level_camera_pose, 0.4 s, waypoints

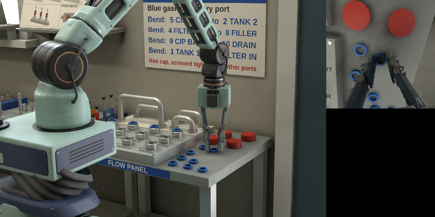R 143 500 1584, -1 100 0, 98 0 -19, 26. Base. Camera 527, -1 24 97, 100 2 0
R536625646499600500598500481026 B500500500

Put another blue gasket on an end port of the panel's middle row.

R526614650499600500598500481000
